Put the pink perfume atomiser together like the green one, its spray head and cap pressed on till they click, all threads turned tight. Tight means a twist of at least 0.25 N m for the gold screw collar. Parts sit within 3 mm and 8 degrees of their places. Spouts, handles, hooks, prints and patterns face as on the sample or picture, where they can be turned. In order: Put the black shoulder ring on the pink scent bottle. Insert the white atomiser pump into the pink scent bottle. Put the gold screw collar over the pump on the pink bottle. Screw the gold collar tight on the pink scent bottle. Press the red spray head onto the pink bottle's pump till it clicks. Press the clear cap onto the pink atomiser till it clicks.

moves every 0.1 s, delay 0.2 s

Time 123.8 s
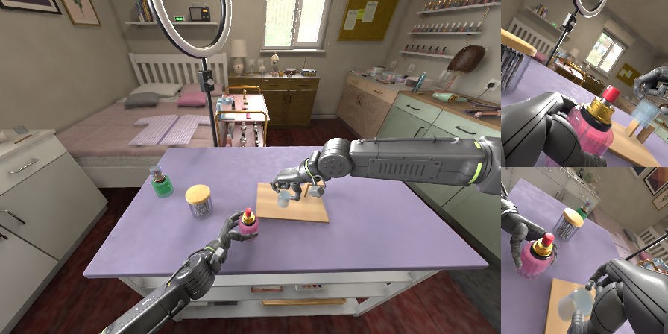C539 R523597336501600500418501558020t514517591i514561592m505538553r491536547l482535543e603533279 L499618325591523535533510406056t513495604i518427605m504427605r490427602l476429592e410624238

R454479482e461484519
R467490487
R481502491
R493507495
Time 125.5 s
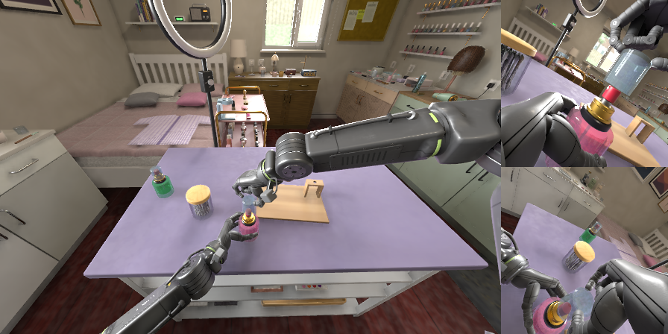C539 R497591324501600497418502557020t514517591i514561592m505538553r491536547l482535543e585522287 L499619325591523535533510406056t513495604i517427605m504427605r489427602l477429592e410624238

R500514497500500500500
R501511497
R501509497
hold
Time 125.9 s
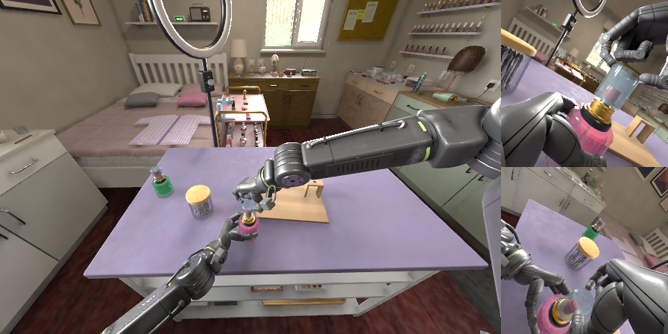C539 R497596324501600497418502557020t514517591i514561592m505538553r491536547l482535543e584524288 L499619325591523535533511406056t513495604i517427605m504427605r489427602l477429592e410624238

hold
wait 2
R501504497t501525488i505476486
R501506497
R501508497
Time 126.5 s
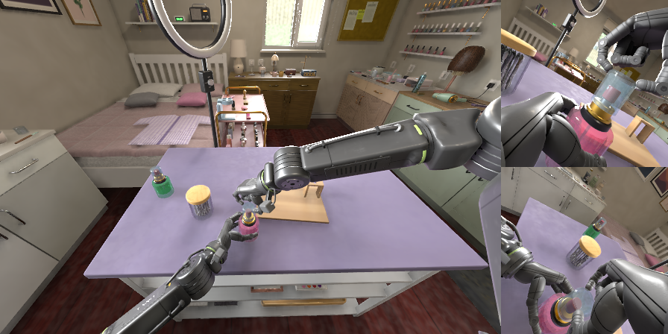C539 R497598324501600497418502557020t514517591i514561592m505538553r491536547l482535543e584525289 L499619325591523535533511406056t513495604i517427605m504427605r489427602l477429592e410624238

R501508497
R501508497
R501508497
R502509497
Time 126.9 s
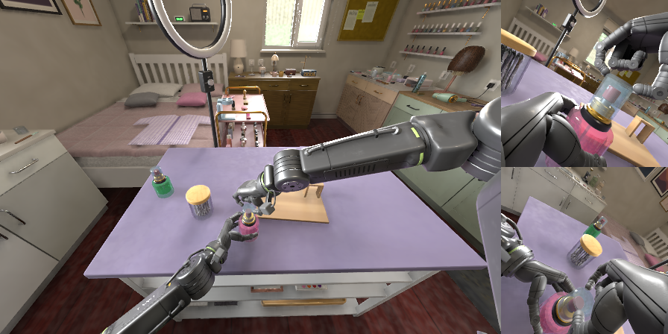C539 R497599324501600497418502557020t513517591i514561592m505538553r491536547l482535543e584526290 L499619325591523535533511406056t513495604i517427605m504427605r489427602l477429592e410624238

R502511497
R502513497
R502515497t503525489
R502516497
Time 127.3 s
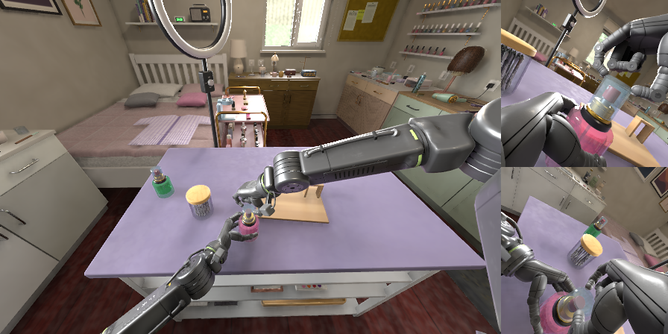C539 R497600324500600498418502557020t513517591i514562592m505538553r491536547l482535543e584526290 L499619325591523535533511406056t513495604i517427605m503427605r489427602l477429592e410624238

R502518497499500499500
hold
Rt503524492
R501513498 Lt501465493i500518498m500509499l499503501
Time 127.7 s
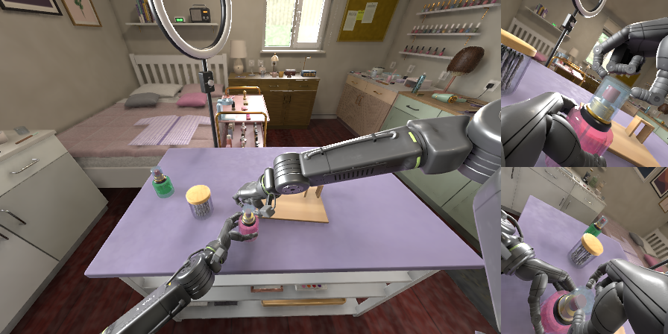C538 R497601325500600498418502557020t513517589i514562590m505538553r491536547l482535543e584527291 L499619325591523535533511406056t513495604i517427605m503427605r489427602l477429592e410624239

R501510498
R501507498
R501505498
hold
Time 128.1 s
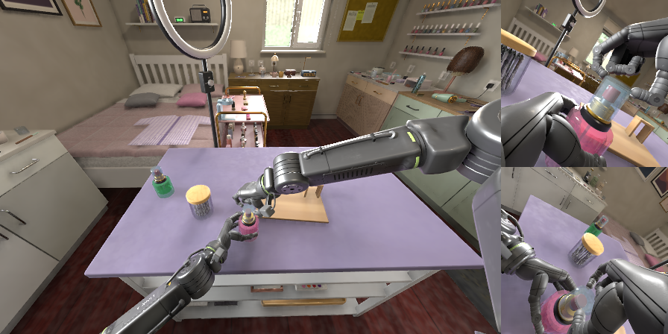C538 R497601325501600497418502557021t514517589i514562589m505538553r491536547l482535543e584527291 L499619325591523535533511406056t513495604i517427605m503427605r489427602l476429593e410624239

Ll500502500
R501505497
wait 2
Ll500503501e506503506
Le515509497
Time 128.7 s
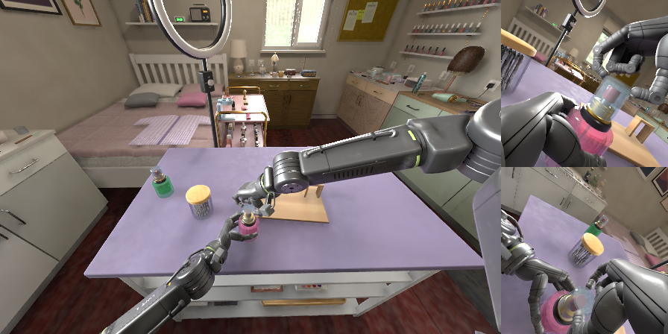C539 R497600324501600497418503557020t514517590i514561590m505538553r491536547l482535543e584527290 L499619325591523535533511406056t513495604i517427605m503427605r489427602l476429592e410624238

Le524514489
Le530515485
Le532514486
Lt500470495i500515499m501507499r500504500l500502500e533512488
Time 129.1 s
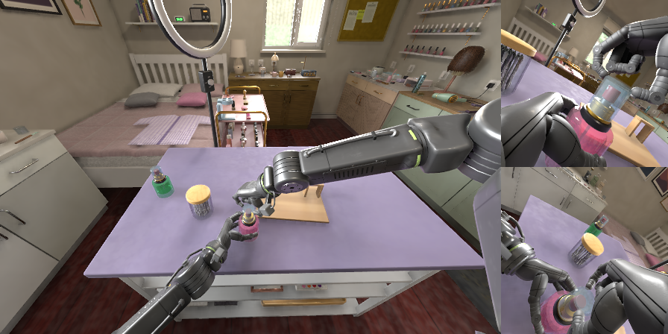C539 R497600324501600497418503557020t514517590i514561590m505538553r491536547l482535543e584527290 L499618325591523535533511406056t513495604i517427605m503427605r489427602l476429593e413626235

R501504497 Lt500487500i500506500m500503500r500502500l500501500
R501502497e494502504 Lt500501500i500499500m500499500r500499500l500499500
R501501498 Lt500501500i500499500
Rt503525489 Lt500501500i500498500m500498500r500498500l500501500
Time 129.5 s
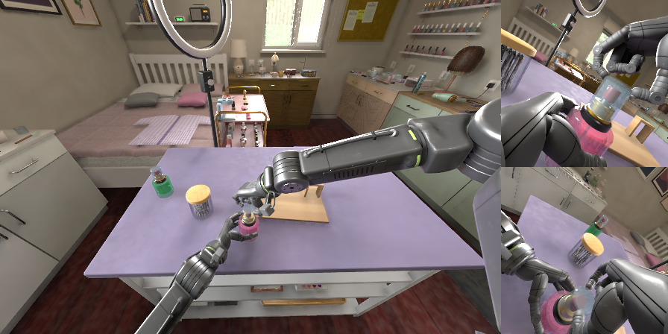C539 R497600324501600497418503557020t514517590i514561591m505538553r491536547l482535543e584527290 L499618325591523535533511406057t513497604i517427605m503427605r489427602l476429592e424630226

Lt500501500i500498500m500498500r500497500l500498500
R501502497 Lt500504500i500496500m500495500r500495500l500495499
Lt500508500i500491500m500490500r500491500l500489496
Lt500511499i500490500m500487500r500488500l500488495
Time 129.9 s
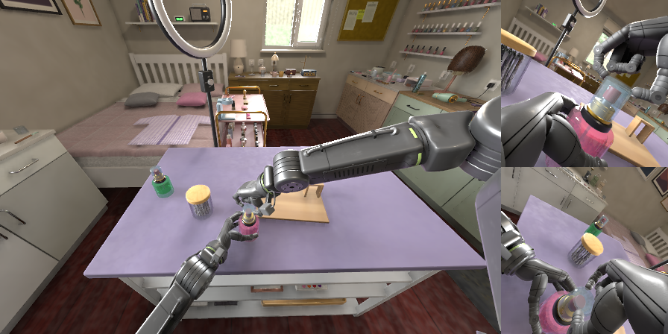C539 R497600324501600497418503557020t514517591i514561591m505538553r491536547l482535543e583526290 L499618325591523535533511406062t513499604i517424605m503424605r489424602l476427592e424631226

L497500497t500507499m500491500
L491498495i500496499l500493497
L483495492
L476492489
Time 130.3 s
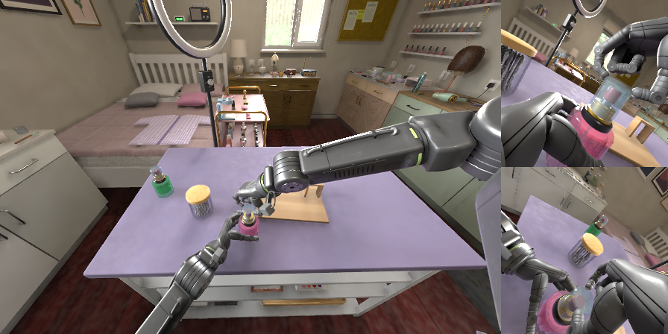C539 R497600324501600497418503557020t515517591i514561591m505538553r491536547l482535543e583526290 L498618324591523535533511406081t513510603i517413605m503412605r489412602l476415587e424631226

L473484487500501500500
L471475487
L474463488500503500500
L477453490499504500500
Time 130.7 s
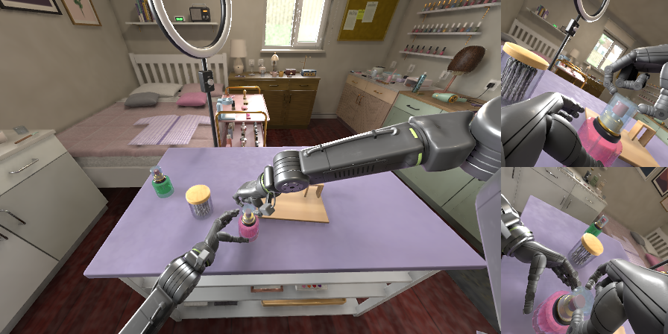C539 R497600324501600497418503557020t515517591i514561591m505538553r491536547l482535543e584526290 L490614321591523534533511406081t513510603i517412604m503412605r489411602l477415587e417628223

L480446492499505500500
L480444494499505500500
L476446500499506500500
L470450508499507499500
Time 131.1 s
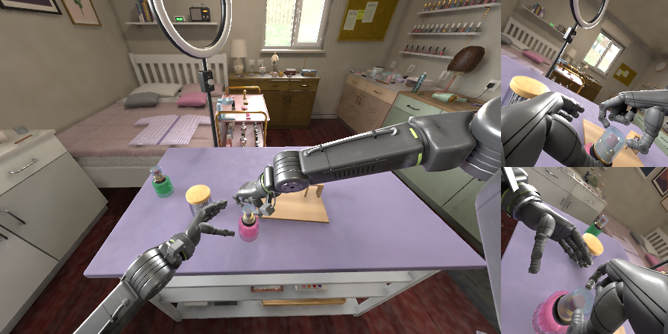C539 R498600324501600497418503557020t515517591i514561591m505538553r491536547l482535543e584526290 L482598319592523530529509405081t513510603i517412604m503412605r489411602l477415587e404621227

L463458518498508499500
L458466526498508499500
L456476532498508500500
L454484537499506500500
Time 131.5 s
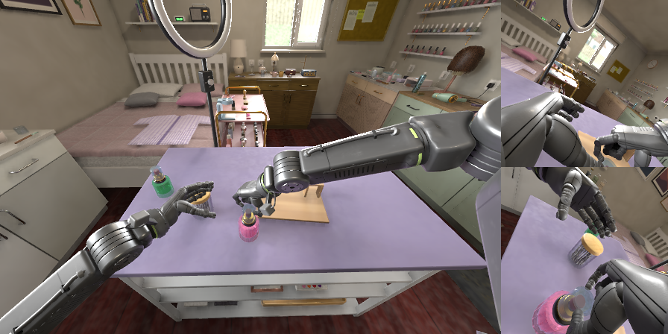C539 R498600324501600497418503557020t515517591i514561591m505538553r491536547l482535543e584526290 L471582322595524522520507402081t513510603i517412604m503412605r489411602l477415587e387605236

L451490542499504500500
L448492545499504499500e504495525
Rt500525488 L450492545498505499500e519528533
L453492543499508498500e527541541
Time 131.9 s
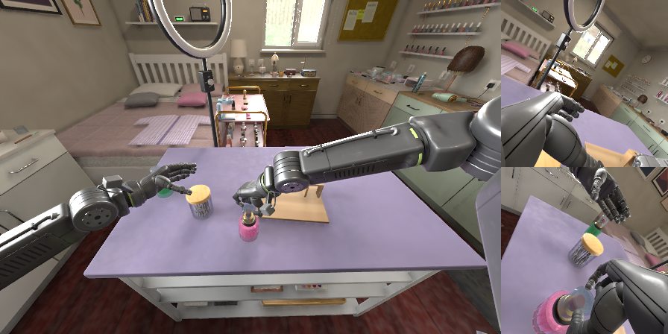C539 R498600324501600497418503557020t515517591i514561591m505538553r491536547l482535543e584526290 L456577335596524514513505401081t513510603i517412604m503412605r489411602l477415587e374578242

L453493542499508499500e530533549
L453494543499508499500
L453494543498507499500
L454494543498507499500
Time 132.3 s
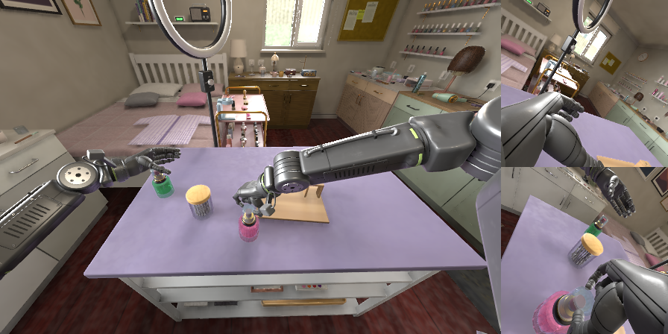C539 R498600324501600497418503557020t514517591i514561591m505538553r491536547l482535543e584525290 L439574351597524505505504400081t513510603i517412604m503412605r489411602l477415587e379585250

L457495541498507500500
L461496538498506500500
L470496529499505500500
L483498518499505500500e535451553
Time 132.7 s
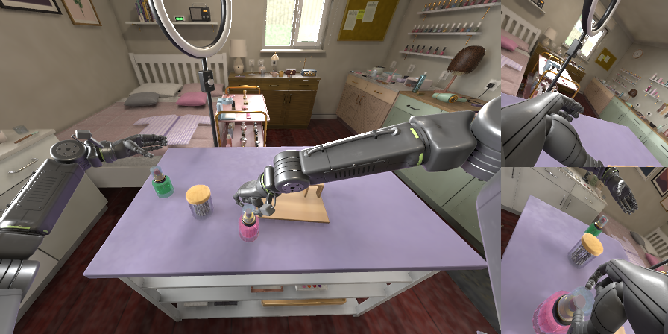C539 R498600324501600497418503557020t514517591i514561591m505538553r491536547l482535543e584525289 L422571367597522496496502400081t513510603i517412604m503412605r489411602l477415587e388585267

L493499507e525455537
L498499499
hold
hold
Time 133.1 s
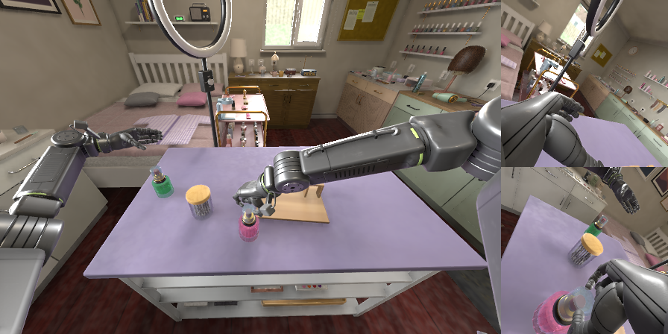C539 R498600324501600497418503557020t514517591i514562591m505538553r491536547l482535543e584525289 L415571374597522490490500401081t513510603i517412604m503412605r489411602l477415587e395573282

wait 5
L504500492
hold
hold
hold
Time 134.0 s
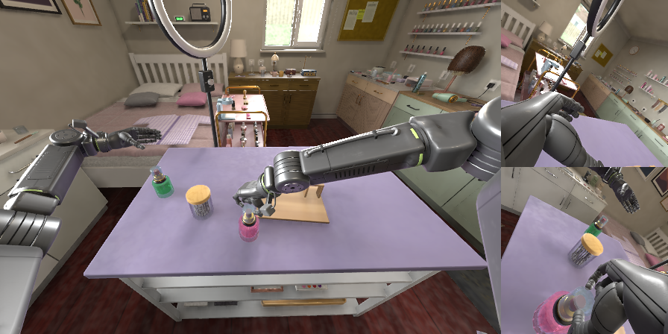C539 R498600324501600497418503557020t513517591i514562591m505538553r491536547l482535543e584525289 L414571374597522491490500400081t513510603i517412604m503412605r489411602l477415587e395571282

Rt501516494i503483493
Rt500503499i500497499
Rt500499500i500501500
Rt500498500i499502500
Rt500497500i500502500
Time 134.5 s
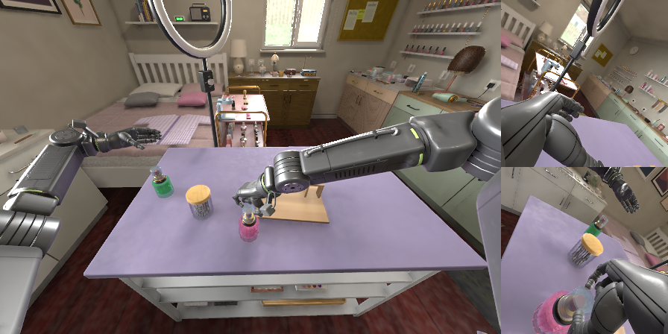C539 R498600324501600497418503557020t513517591i515562591m505538553r491536547l482535543e584525289 L414571374597522491490500400081t513510603i517412604m503412605r489411602l477415587e395571282

Rt500497500i500502500
Rt498493500i499507500m500499503r500499502l500500501
Ri499505500m500500505r500499503l500499503
Rt499497500m500500505r500499506l501498504
Rt501499500i499501500m500500505r500499505l501499504
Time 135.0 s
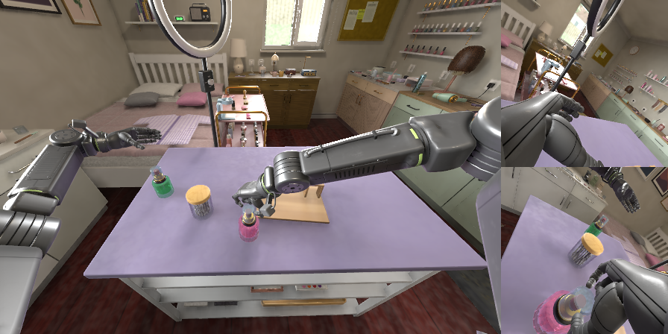C539 R498600324501600497418503557027t513512591i514566591m505538554r491535547l482535543e584526289 L414571374597522491490500400081t513510603i517412604m503412605r489411602l477415587e395571282

Rm500499504r500500502l500500503
Rm500499503r500500502l500500502
hold
Rm500500501r500499502l500500501
